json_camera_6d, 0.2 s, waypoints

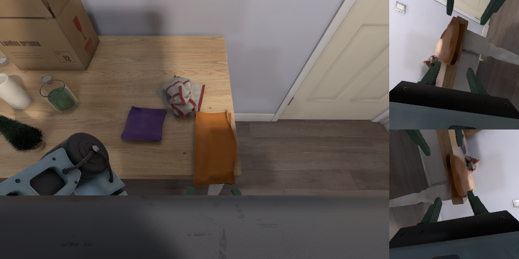R 113 200 544, -35 -63 70, 0 -74 -67, 62. L -9 197 546, 35 -64 69, 1 74 68, 62. Base. Head 0 58. Camera 1337, 0 -53 -85
{"right": {"position": [0.113, 0.200, 0.544], "rotation": [-0.937, 0.230, -0.263, 0.005, -0.744, -0.668], "gripper": 0.062}, "left": {"position": [-0.009, 0.197, 0.546], "rotation": [0.937, 0.229, -0.264, 0.010, 0.737, 0.676], "gripper": 0.062}, "base": [0.000, 0.000, 0.000], "head": [-0.001, 1.018]}

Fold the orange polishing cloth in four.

{"right": {"position": [0.109, 0.192, 0.549], "rotation": [-0.937, 0.229, -0.263, 0.005, -0.745, -0.667], "gripper": 0.062}, "left": {"position": [-0.004, 0.190, 0.551], "rotation": [0.937, 0.229, -0.265, 0.010, 0.738, 0.675], "gripper": 0.062}, "base": [0.000, 0.000, 0.000], "head": [-0.001, 1.018]}
